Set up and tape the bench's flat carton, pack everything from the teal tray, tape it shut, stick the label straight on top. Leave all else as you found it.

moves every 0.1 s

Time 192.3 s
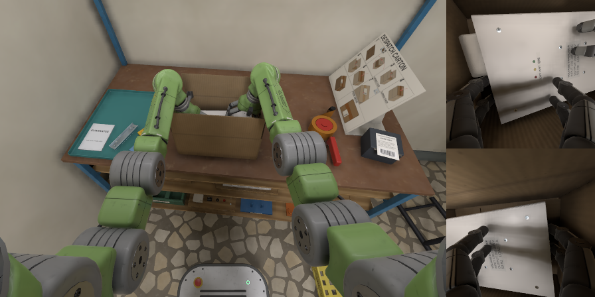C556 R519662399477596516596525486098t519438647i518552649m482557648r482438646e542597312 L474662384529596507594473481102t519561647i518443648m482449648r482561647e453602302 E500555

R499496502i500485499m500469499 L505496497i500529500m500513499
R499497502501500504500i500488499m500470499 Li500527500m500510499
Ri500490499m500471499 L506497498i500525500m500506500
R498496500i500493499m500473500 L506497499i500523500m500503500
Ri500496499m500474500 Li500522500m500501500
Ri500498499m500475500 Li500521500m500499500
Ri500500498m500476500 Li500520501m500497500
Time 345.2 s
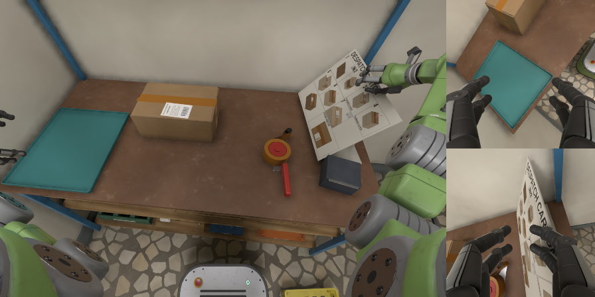C555 R628618404477569569590542488030t519477647i518523647m482524647r482477647e595581300 L350614336522586546548531418105t518560647i518440647m482440647r482561647e397590272 E500555

B502496502
B502497501
Rm500500499
B501498500
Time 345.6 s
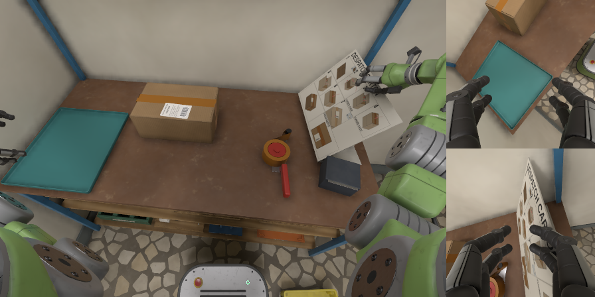C555 R628618404477569569590542489030t519477647i518523647m482523646r482477647e595581300 L350614337522586546548531418105t518560647i518440647m482440647r482561647e398590272 E500555

B501497501
B503495502
Rm500501501 B504493502
B504492502
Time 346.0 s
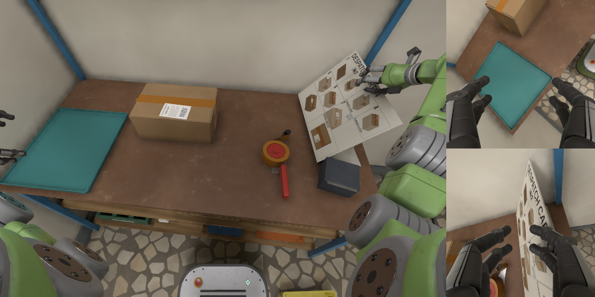C555 R628617404477568569590542489030t519477647i518523647m482523646r482477647e595581300 L350614337522586546548531418105t518560647i518440647m482440647r482561647e398590272 E500555

B504492502
B503494502
B502496502
hold
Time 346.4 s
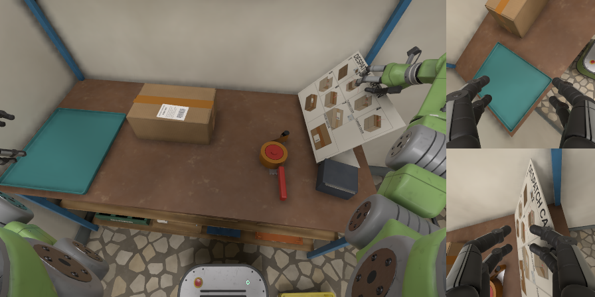C555 R628618404477569569590542489030t519477647i518523647m482523647r482477647e594581300 L350614336522586546548531418105t518560647i518440647m482440647r482561647e397590272 E500555

hold
hold
hold
hold
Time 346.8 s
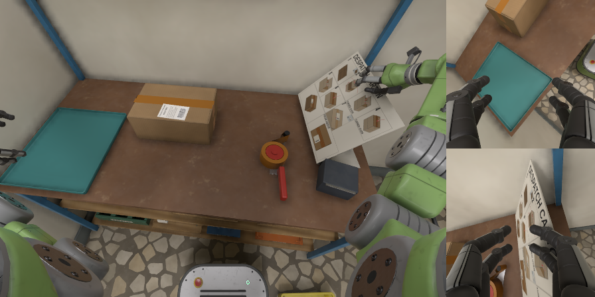C555 R628617404477568569590542489030t519477647i518523647m482523647r482477647e595581300 L350614337522586546548531418105t518560647i518440647m482440647r482561647e398590272 E500555

hold
R501481499e502495502 L502495500
R501467500e503489505 L502492500
R502481501 L502490500
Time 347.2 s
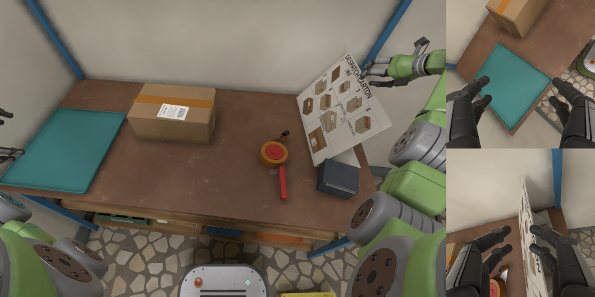C555 R628609405477568569590542489030t519477647i518523647m482523647r482477647e595579301 L351612337522586546548531418105t518560647i518440647m482440647r482561647e398589272 E500555

R502512501500500501500 L501491500
R502520500
Rm500499500
Rm500504501 L501499500
L501499500
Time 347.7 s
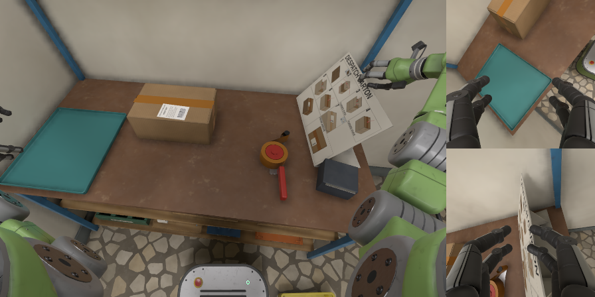C555 R629614405477568570590542489030t519477647i518523647m482519645r482477647e596580302 L351610337522586546548531418105t518560647i518440647m482440647r482561647e398587273 E500555

Rm500506502
Rm500507502
R500502499m500508503
R500497499m500509503
R500492499m500509502
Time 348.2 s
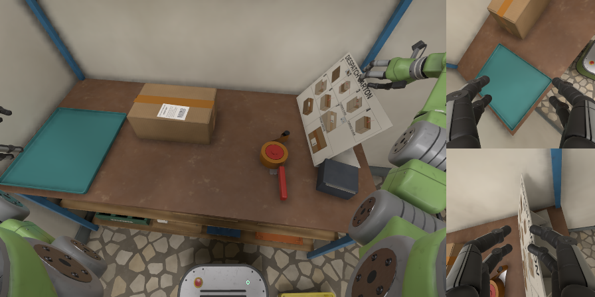C555 R629613405477568569590542489030t519477647i518523647m482521647r482477647e596580302 L351610337522586546548531418105t518560647i518440647m482440647r482561647e398587273 E500555

R501486499m500508502
R501480499
R500475498m500499500
R499479498m500496499
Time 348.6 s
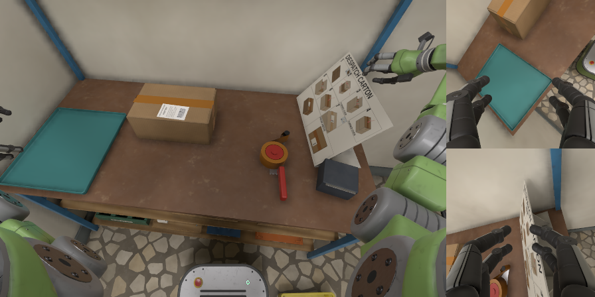C555 R629606405477568569590542489030t519477647i518523647m482528648r482477647e596576302 L351610337522586546548531418105t518560647i518440647m482440647r482561647e397587272 E500555

hold
R500497499m500497499
Rm500498499
hold
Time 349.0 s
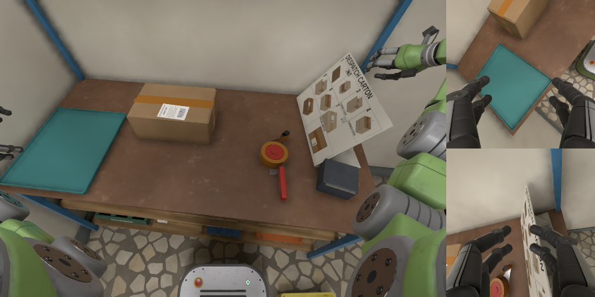C555 R629603405477568569590542489030t519477647i518523647m482524647r482477647e597574302 L351610337522586546548531418105t518560647i518440647m482440647r482561647e398587273 E500555

hold
R506510499500497500500
R513520500500495500500
R516524501500494500500
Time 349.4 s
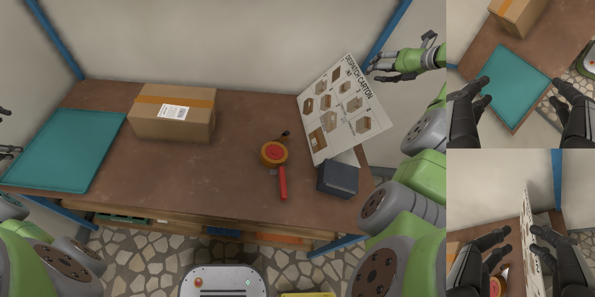C555 R631606405475568568590542491030t519477647i518523647m482523647r482477647e600573303 L351610337522586546548531418105t518560647i518440647m482440647r482561647e398587273 E500555

R514521501500495500500
R511516500500496499500
R505508498500498499500e507499504 Le500499501
R501501498e502504502 Le500498501
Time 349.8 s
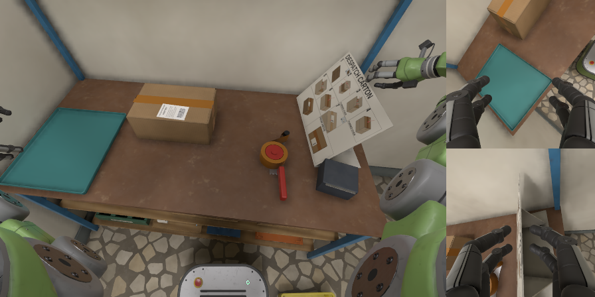C555 R636614406470569566591542497030t519477647i518523647m482523647r482477647e604568306 L351610337522586546548531418105t518560647i518440647m482440647r482561647e397587272 E500555

R499500498500500500500
hold
hold
hold
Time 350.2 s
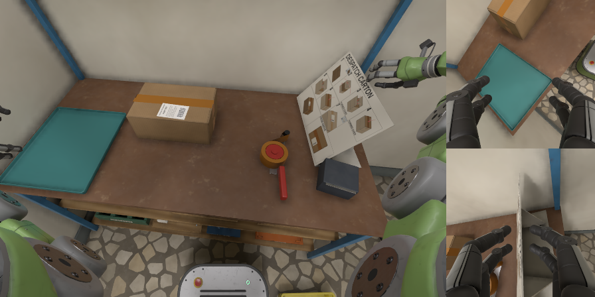C555 R636614406470569566591542497030t519477647i518523647m482523647r482477647e604568306 L351609337522586546548531418105t518560647i518440647m482440647r482561647e398586272 E500555

hold
hold
R498499498
hold
hold
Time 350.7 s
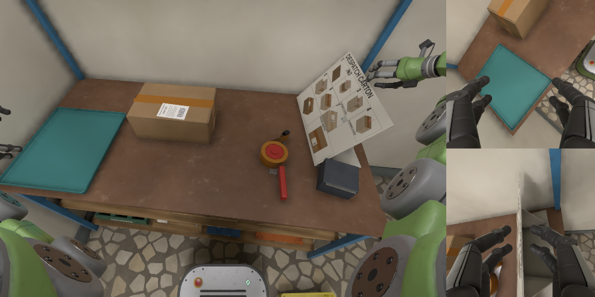C555 R636614406470569566591542497030t519477647i518523647m482523647r482477647e604569306 L351609337522586546548531418105t518560647i518440647m482440647r482561647e398586272 E500555

hold
R496505497t500501500i500499500m500499500r500501500
R492512497t500502500i500497500m500497500r500503500
R489518497t500504499i500494499m500495499r500506499
